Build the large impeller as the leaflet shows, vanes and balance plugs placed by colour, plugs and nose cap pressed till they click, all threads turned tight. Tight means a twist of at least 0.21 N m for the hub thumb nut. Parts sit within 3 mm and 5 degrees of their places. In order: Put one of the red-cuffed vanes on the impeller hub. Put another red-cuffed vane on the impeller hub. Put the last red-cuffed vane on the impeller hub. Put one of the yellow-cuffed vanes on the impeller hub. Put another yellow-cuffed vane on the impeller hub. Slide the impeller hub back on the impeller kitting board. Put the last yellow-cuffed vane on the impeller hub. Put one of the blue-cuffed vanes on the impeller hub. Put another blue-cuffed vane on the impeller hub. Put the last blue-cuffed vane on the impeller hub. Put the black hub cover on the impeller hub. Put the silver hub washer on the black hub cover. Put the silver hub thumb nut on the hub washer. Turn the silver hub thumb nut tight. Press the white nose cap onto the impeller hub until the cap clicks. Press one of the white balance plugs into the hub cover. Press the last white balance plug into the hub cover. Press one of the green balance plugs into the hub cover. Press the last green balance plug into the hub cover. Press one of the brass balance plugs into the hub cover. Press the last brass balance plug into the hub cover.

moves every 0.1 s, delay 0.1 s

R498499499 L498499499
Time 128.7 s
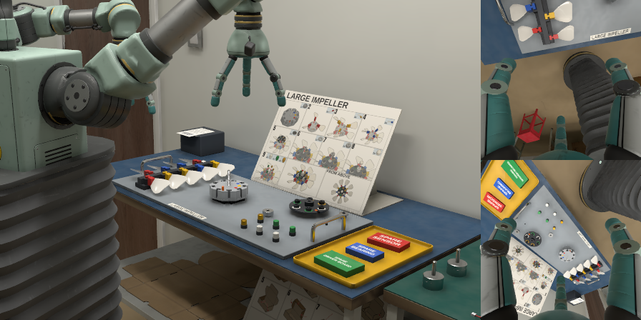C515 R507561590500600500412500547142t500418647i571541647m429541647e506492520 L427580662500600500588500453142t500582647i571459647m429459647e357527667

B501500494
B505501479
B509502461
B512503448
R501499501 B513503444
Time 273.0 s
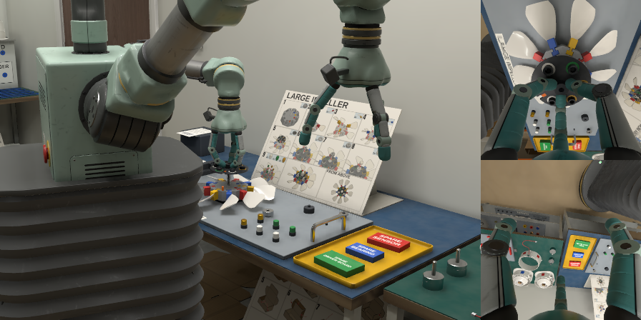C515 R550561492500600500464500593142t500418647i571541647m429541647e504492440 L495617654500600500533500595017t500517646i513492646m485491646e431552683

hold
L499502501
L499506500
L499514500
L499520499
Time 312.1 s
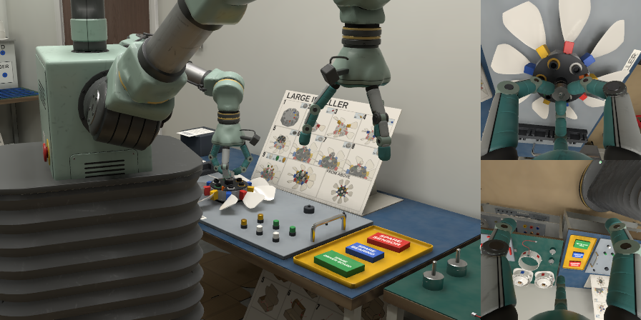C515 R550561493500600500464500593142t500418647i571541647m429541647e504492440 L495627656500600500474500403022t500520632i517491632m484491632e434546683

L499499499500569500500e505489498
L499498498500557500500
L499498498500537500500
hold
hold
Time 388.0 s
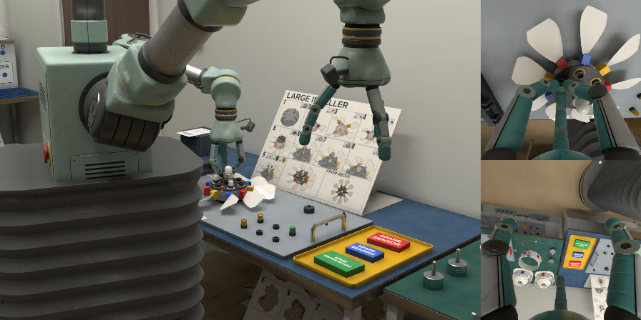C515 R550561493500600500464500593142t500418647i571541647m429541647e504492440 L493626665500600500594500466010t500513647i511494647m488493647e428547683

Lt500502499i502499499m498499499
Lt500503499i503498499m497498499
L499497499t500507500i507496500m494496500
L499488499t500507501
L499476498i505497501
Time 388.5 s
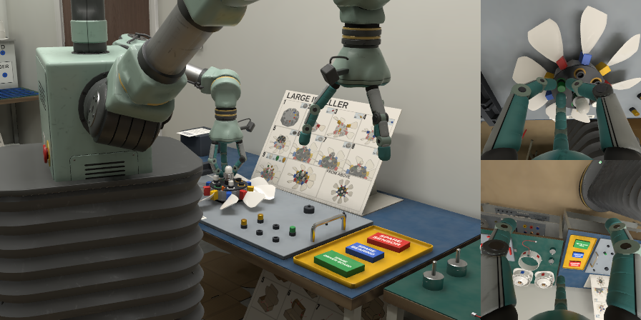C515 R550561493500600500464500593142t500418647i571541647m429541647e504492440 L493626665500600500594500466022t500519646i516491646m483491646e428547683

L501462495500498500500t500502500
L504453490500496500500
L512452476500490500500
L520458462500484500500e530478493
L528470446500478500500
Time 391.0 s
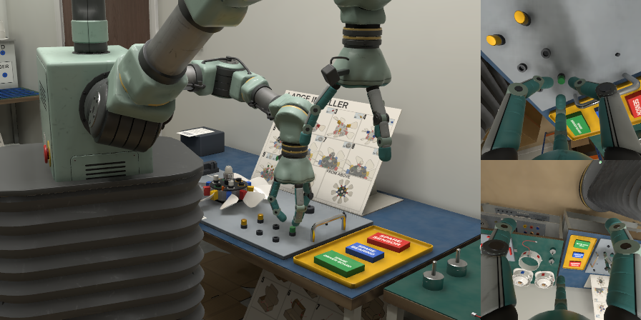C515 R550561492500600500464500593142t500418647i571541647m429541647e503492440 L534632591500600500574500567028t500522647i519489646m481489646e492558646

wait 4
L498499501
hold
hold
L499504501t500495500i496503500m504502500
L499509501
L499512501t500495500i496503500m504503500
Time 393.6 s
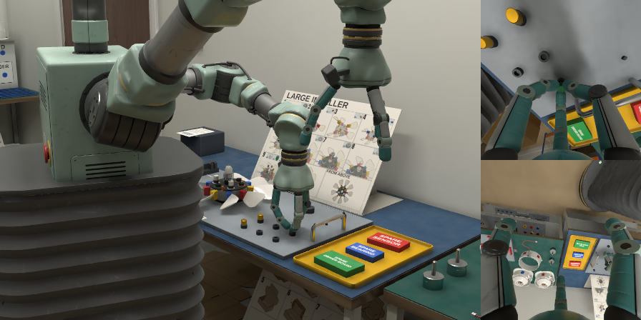C515 R550561492500600500464500593142t500418647i571541647m429541647e503492440 L534635592500600500574500567008t500512646i510494646m489494646e492560646

L487451515500493500500
L479451525500488500500
L468462540500481500500
L458475552500475500500
L451487561500470501500
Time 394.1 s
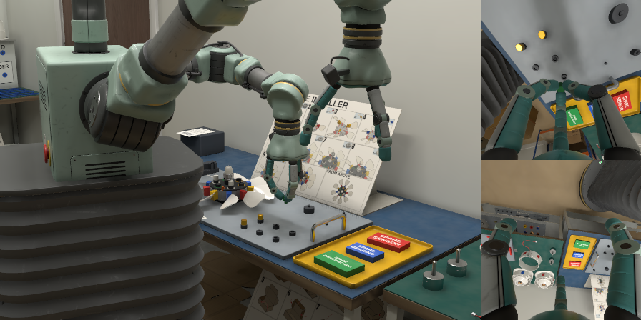C515 R550561492500600500464500593142t500418647i571541647m429541647e504492440 L529618598501600500566499575008t500512646i510494646m489494646e486548653

L447493566500467501500
L446497567500466501500
L445498567500466500500
L445499567500466500500
L446500566500467500500
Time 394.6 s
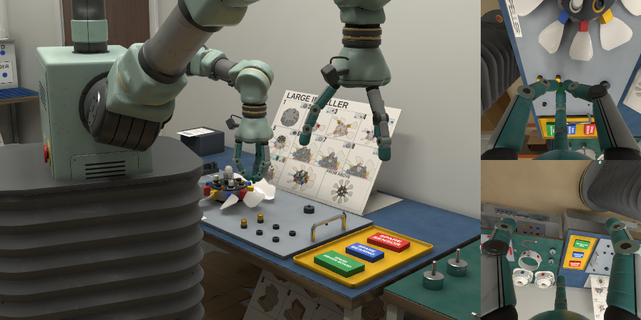C515 R550561492500600500464500593142t500418647i571541647m429541647e504492439 L509615623500600500529500596008t500512646i510494646m489494646e461549673

L449502563500469500500
L454506556500472501500
L465513543500479501500i486510491m515511490
L476520529500485501500
L487521516
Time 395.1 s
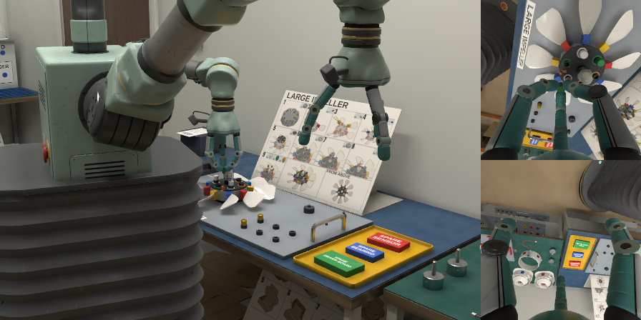C515 R550561493500600500464500593142t500418647i571541647m429541647e504492440 L490617646500600499489501599008t500512646i510494646m489494646e431551683

L494518507
L497511502501499500500
hold
hold
hold
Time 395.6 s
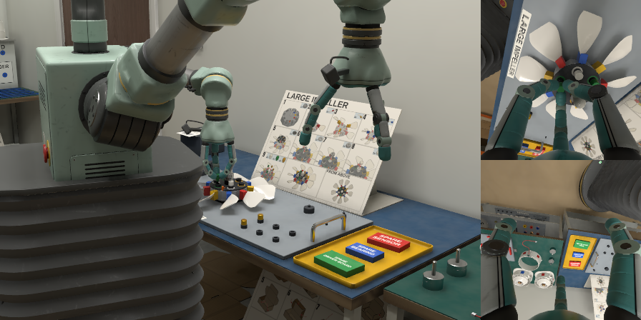C515 R550561493500600500464500593142t500418647i571541647m429541647e504492440 L487624650500600500482500598008t500512646i510494646m489494646e426554684

L499499499
hold
hold
hold
L500499499
L500499498
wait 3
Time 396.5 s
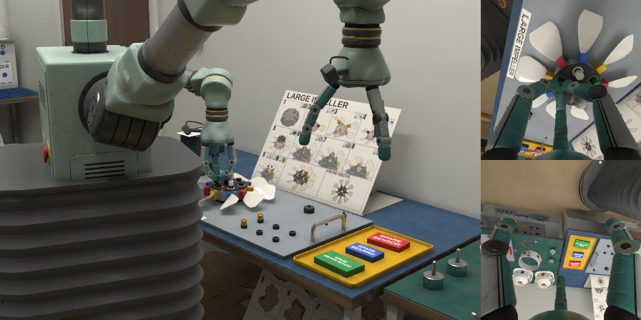C515 R550561492500600500464500593142t500418647i571541647m429541647e504492440 L488624650500600500482500598008t500512646i510494646m489494646e427554684

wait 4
L500499499
L500500499501500500500
L501501499
hold
L500502499
L499502500
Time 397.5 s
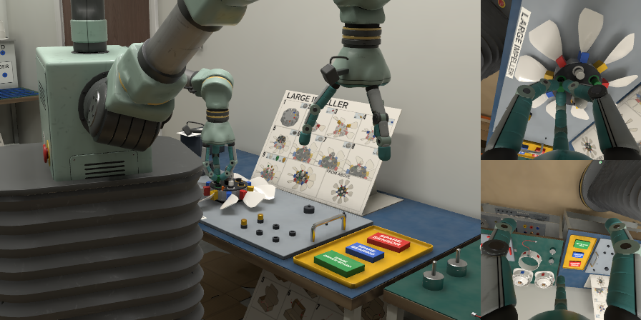C515 R550561492500600500464500593142t500418647i571541647m429541647e504492440 L488624650500600501482499598008t500512646i510494646m489494646e428554683

L499504500
L499505500
L499506500
L499506499
L500507500500500499500
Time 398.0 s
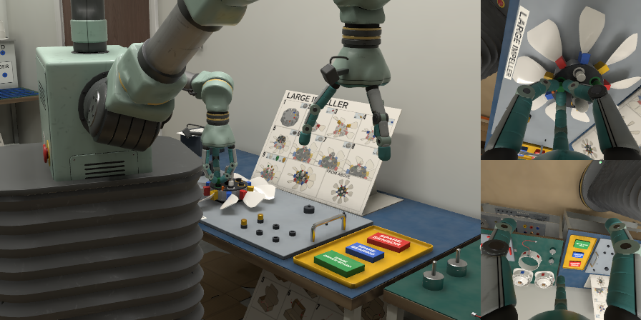C515 R550561492500600500464500593142t500418647i571541647m429541647e504492440 L488626650500600501482499598008t500512646i510494646m489494646e428555683

L500508500t500488494m514512491
L500511500
L500513501
hold
L500510501t500487493i485508491m515508491
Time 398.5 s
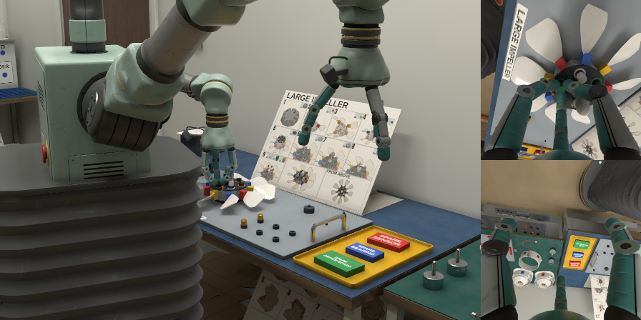C515 R550561492500600500464500593142t500418647i571541647m429541647e504492440 L488627650501600501482499598008t500513646i510495645m489495646e428556683

L499505501e502499500
L498499500
L498496500
L498494500
hold
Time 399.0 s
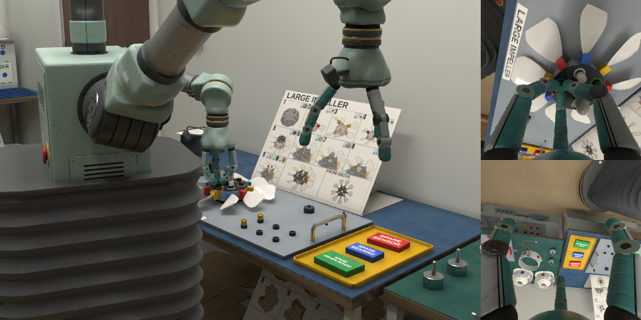C515 R550561492500600500464500593142t500418647i571541647m429541647e504492440 L488627650500600501482499598008t500512646i511495645m490494645e428555683

hold
hold
hold
L499497499
hold
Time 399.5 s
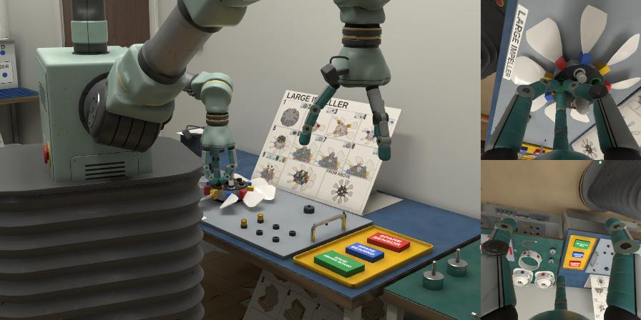C515 R550561493500600500464500593142t500418647i571541647m429541647e503492440 L488627650500600501482499598008t500513646i510495646m489494646e427555683

hold
L499498499t500493497i492504496m508505496
L499499499t500499500i499500500m501500500
Lt500501500i501499500m499499500
Lt500502499i502499499m498499499
Lt500504499i503499499m497499499
L499496500t500507500i506496500m494497500
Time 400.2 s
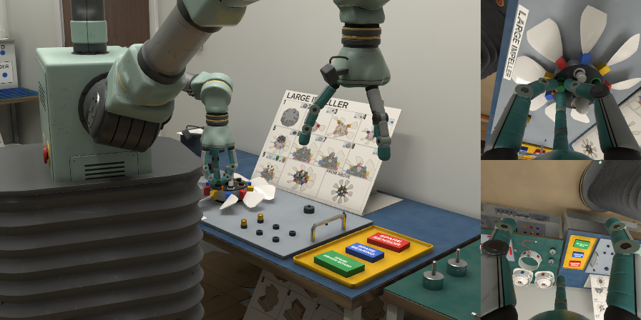C515 R550561492500600500464500593142t500418647i571541647m429541647e504492440 L488627650500600501482499598013t500515646i513493646m487493646e427555683

L499488500i506496501m494496501
L500477498
L506465490500503500500t500502500
L514460479500507500500
L526465463500514500500i501499500
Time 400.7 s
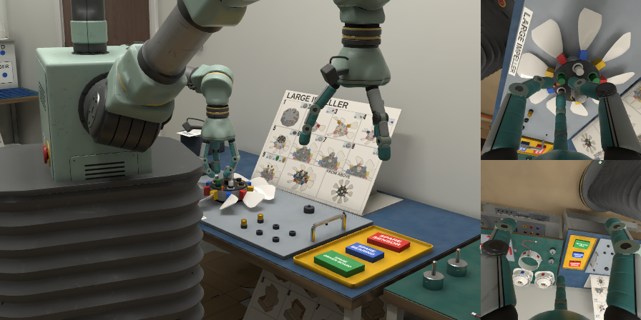C515 R550561493500600500464500593142t500418647i571541647m429541647e504492440 L489620649501600501484499599028t500522646i519490646m481489647e428553684

L536476449500519501500
L543487439500523501500e577490478
L547495434500524500500e580493472
L545504434499524500500
L541514439499522500500
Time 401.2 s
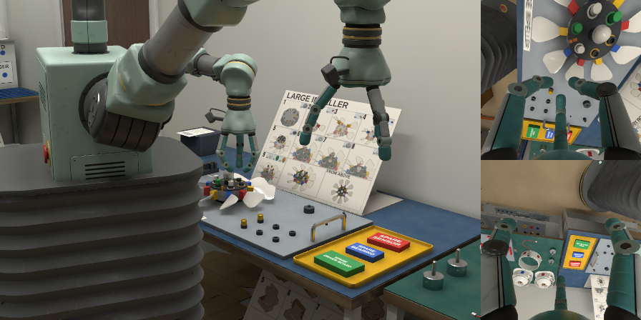C515 R550561492500600500464500593142t500418647i571541647m429541647e504492440 L504613629500600501510499600029t500523646i519489646m481489647e450548678

L532528451499517500500
L523538465499513500500
L513543480
L506541490500504499500
L502533496
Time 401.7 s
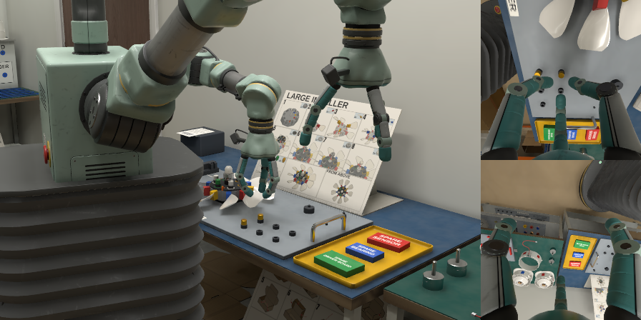C515 R550561492500600500464500593142t500418647i571541647m429541647e503492440 L515625612499600500530500596029t500522646i519489646m481489647e471554667

L500523499
L499513500
hold
hold
hold
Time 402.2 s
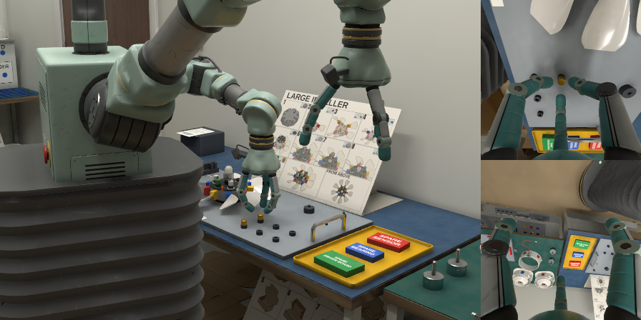C515 R550561492500600500464500593142t500418647i571541647m429541647e503492440 L516632612500600500530500595029t500522646i519489646m481489647e473560665

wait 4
L499499501
hold
hold
L498504500t500495500i496502500m504503500
L498508500
L498511500t500495500i496502500m504503500
L499511500t500495500i496503500m505502500
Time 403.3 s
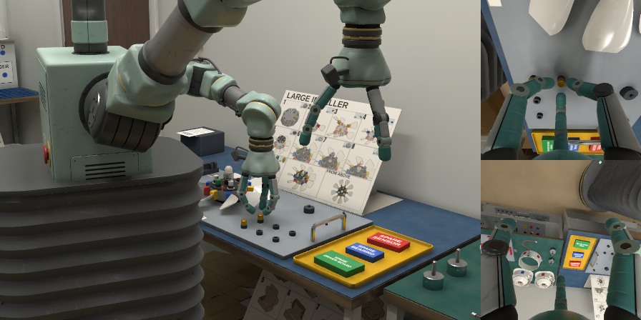C515 R550561492500600500464500593142t500418647i571541647m429541647e503492440 L515634612500600500530500595021t500518646i517490646m484491647e472561666

L499509500t500495500i496503500m505502500
L499506500t500495500i496503500m505503500
L499503500t500495500i496502500m505503500
Lt500501500i495502500m500500499
Lt500496498i494503497m507504496
Lt500490495i489506493m513508492
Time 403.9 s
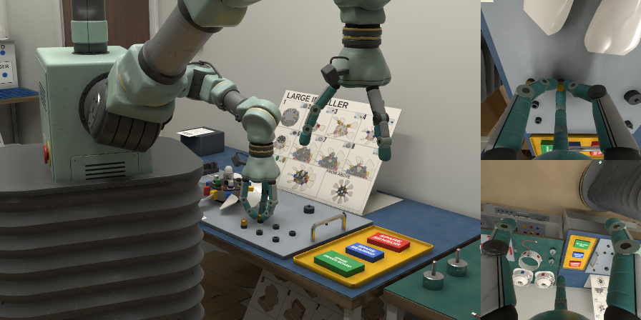C515 R550561492500600500464500593142t500418647i571541647m429541647e503492440 L516637612500600500530500595011t500513647i512493647m488493648e472563665

Lt500488494i487507491m515509491
Lt500491495i490506493m512507493
Li490506494
hold
L499497500
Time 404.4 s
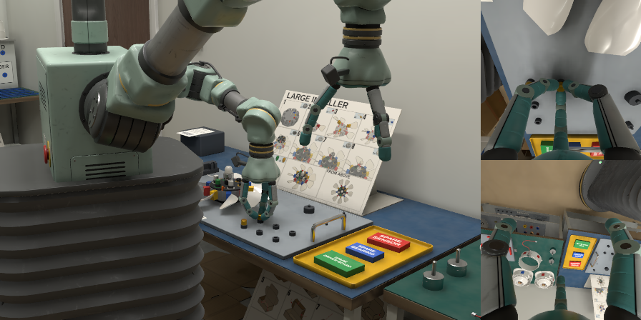C515 R550561492500600500464500593142t500418647i571541647m429541647e503492440 L516638612500600500530500595009t500512646i511494646m489494646e472563665

L499489500
L499478501
L498465502500501500500
L497456504
L496449510500503500500
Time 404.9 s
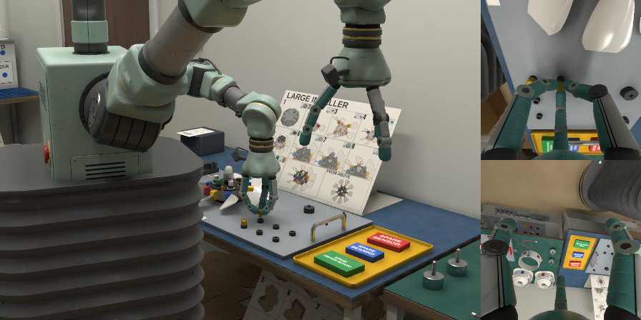C515 R550561492500600500464500593142t500418647i571541647m429541647e503492440 L516633612500600500530500595009t500512646i511494646m489494646e472560666

L494447518500506500500
L490452533500511500500
L486460548499516500500
L481474563499520500500
L479485574500523500500e444483526
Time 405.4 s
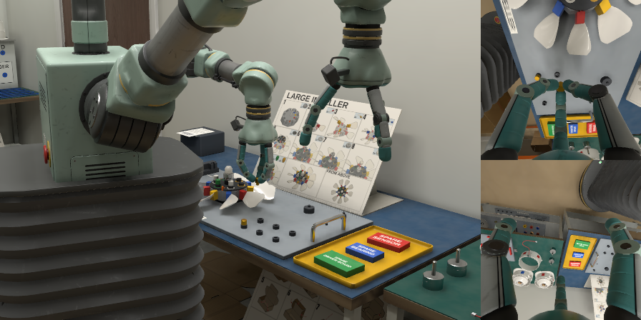C515 R550561492500600500464500593142t500418647i571541647m429541647e503492440 L513614620500600500540499592009t500512646i511494646m489494646e465548671

L477494579500525500500e441487524
L477500580500525500500t500490495i488506493m513508492
L479508573500524500500t500489494i486507492m515509491
L482516563501520500500t500487494i485508491m516509490
L486525545501515500500
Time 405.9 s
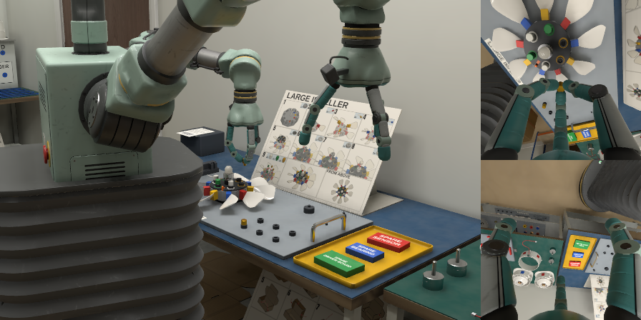C515 R550561492500600500464500593142t500418647i571541647m429541647e503492440 L505612650500600499566500575009t500512646i511494646m490494646e442543680

L491530527501509500500t500490495i487507493m514508492
L495528513t500492496i489506494m511507494
L498521504
L499512501
hold
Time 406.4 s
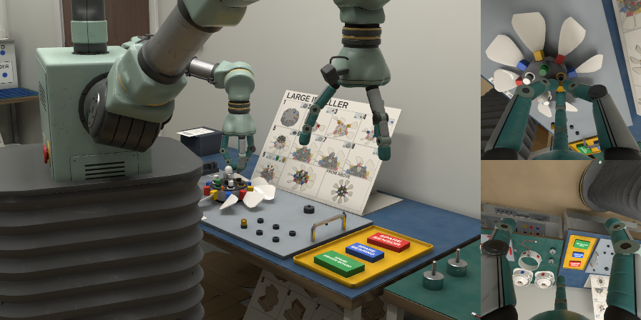C515 R550561493500600500464500593142t500418647i571541647m429541647e504492440 L502622662500600500576500565009t500512646i511494646m489494647e436548682

hold
hold
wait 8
L499500499
L500501499499500500500
L500503499
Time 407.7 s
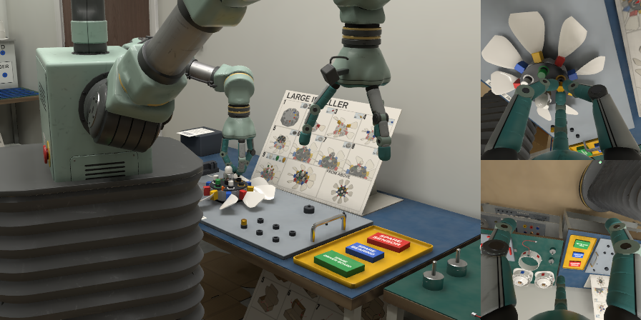C515 R550561492500600500464500593142t500418647i571541647m429541647e504492440 L502624662500600500576500565009t500512646i511494646m489494647e436549682

L499503499
L499504499
L499504499
L499505499
L499506499
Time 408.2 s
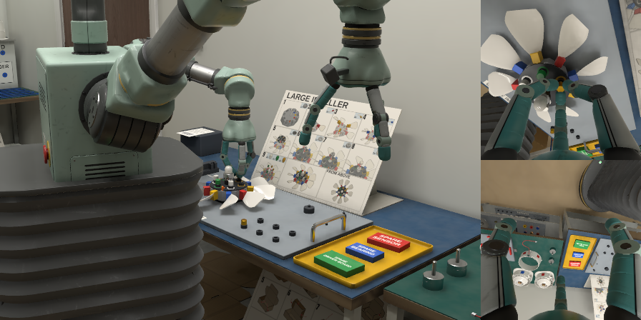C515 R550561493500600500464500593142t500418647i571541647m429541647e504492440 L502626662500600499576500565009t500512646i511494646m489494647e436550682

L499508499
L498508499
L498510498t500490495i487507493m513508492
L498512498t500489495i486507492m514509492
L498512499t500488494i484508491m515510491
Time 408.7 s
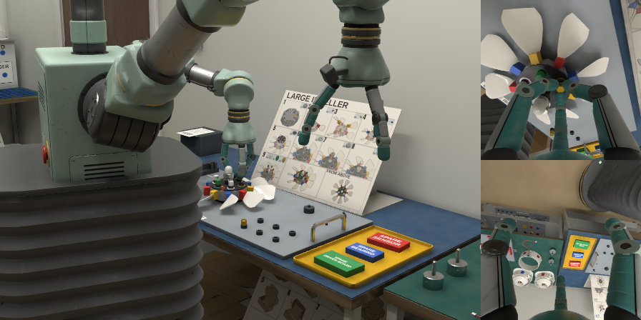C515 R550561492500600500464500593142t500418647i571541647m429541647e504492440 L502627661501600500576500566008t500512646i511494646m490494646e436550682

L498510499m516509491
L498504499m516509490
L498499499
L498495499
L498494499
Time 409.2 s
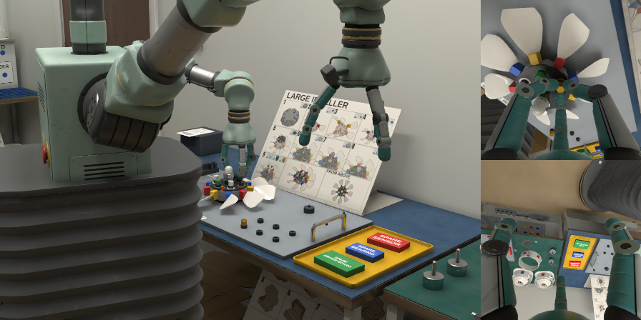C515 R550561492500600500464500593142t500418647i571541647m429541647e504492440 L502627661500600499576500566008t500512646i512494646m490494646e437551682

L498494499
L499494499t500490495i486507493m514508492
Lt500488494i485508491m515509491
Li484509490m516509489
hold
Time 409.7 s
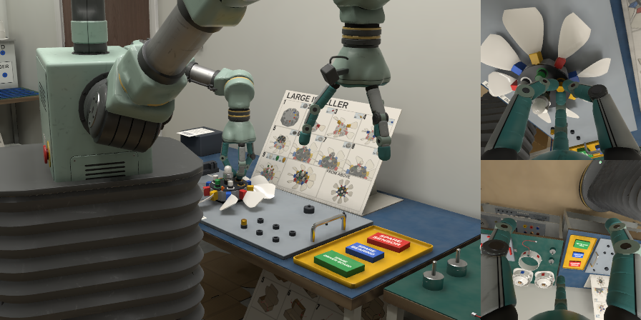C515 R550561492500600500464500593142t500418647i571541647m429541647e503492440 L502626661500600499576501565008t500512646i511494646m490494646e436550682

Lm517510489
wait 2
L499498500t500491496i488507493m513507493
L499499500t500497499i496502498m504503498
Lt500501500i501500500m499500500
Lt500502500i502499500m498499500
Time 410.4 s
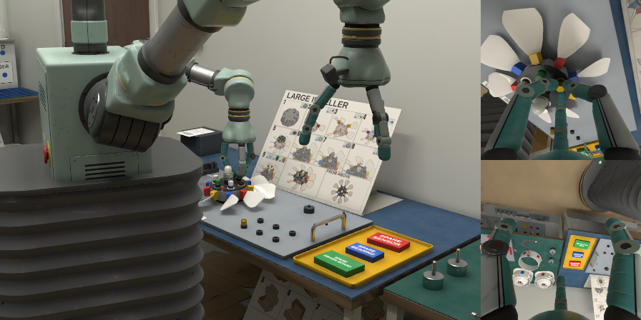C515 R550561493500600500464500593142t500418647i571541647m429541647e503492440 L502626661500600499576500565009t500512647i512494646m489494647e436550682

Lt500503499i503498499m498498499
L499496499t500503499i503498499m497498499
L499487499t500508500i506496501m493496500
L499476497500501500500i505497501
L500463489500503500500t500504500
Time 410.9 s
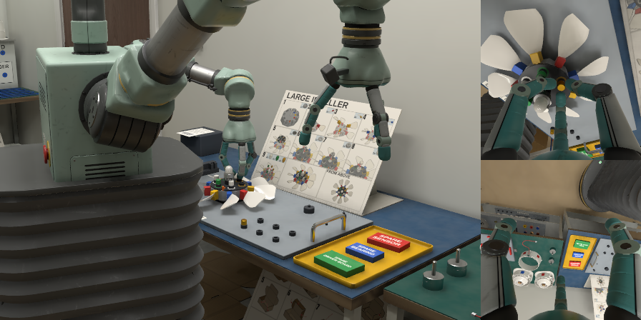C515 R550561492500600500464500593142t500418647i571541647m429541647e503492440 L502626662500600499576500565020t500518646i516491646m485491646e436550682

L500456478500505500500t500501500
L501461458500510500500
L502471439501514500500e530483491
L503484424501518500500e542487487
L504492417500520500500e553490481
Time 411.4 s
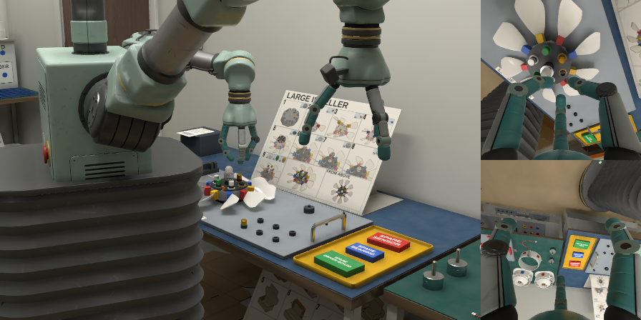C515 R550561493500600500464500593142t500418647i571541647m429541647e504492440 L503612651500600499581500559029t500522647i520489647m481489647e439544681

L504497413500521501500
L504500413500521501500
L503508418500520500500
L502519427500518500500
L501532444499514500500
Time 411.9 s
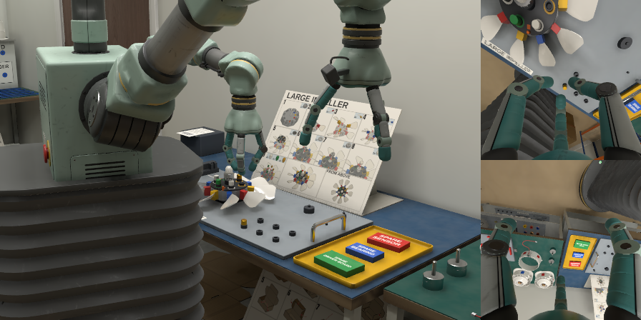C515 R550561492500600500464500593142t500418647i571541647m429541647e504492440 L505611619500600501594500535029t500522647i520489647m481489647e461541672

L500543461499509500500
L499546478499505500500
L499544489
L499534495
L498525498
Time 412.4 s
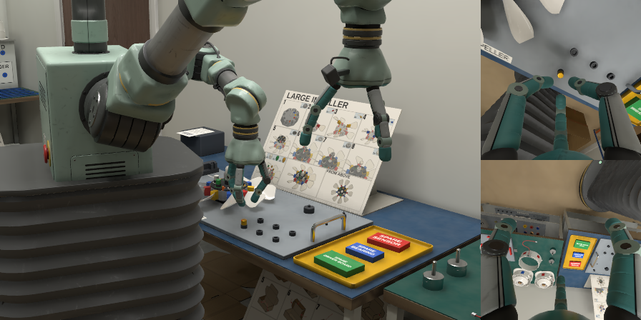C515 R550561492500600500464500593142t500418647i571541647m429541647e504492440 L506626603499600500598500522029t500522647i520489647m481489647e475551664

L499514499
L499506500500501499500
hold
hold
hold
